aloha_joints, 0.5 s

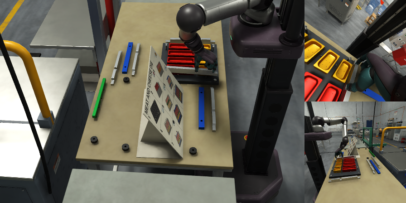R joints -40 86 -42 120 -106 -57 -63, 238 -48 922, 7 0 -100, -100 1 -7, 45, tips 14 4 125, 15 83 125, 6 45 63, -10 43 56, -22 42 51. Torso joints 933. Base. Camera 342 1354 2058, 9 -71 -70, -100 -9 -3
[-0.694, 1.502, -0.736, 2.097, -1.844, -0.989, -1.091, 0.47, 0.014, 0.004, 0.125, 0.015, 0.083, 0.125, 0.006, 0.045, 0.063, -0.010, 0.043, 0.056, -0.022, 0.042, 0.051, 0.933, 0.000, 0.000, 0.000]

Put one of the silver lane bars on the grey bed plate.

[-0.681, 1.538, -0.729, 2.044, -1.874, -1.013, -1.054, 0.31, 0.016, 0.034, 0.122, 0.018, 0.053, 0.119, 0.006, 0.044, 0.063, -0.010, 0.043, 0.056, -0.021, 0.041, 0.051, 0.933, 0.000, 0.000, 0.000]
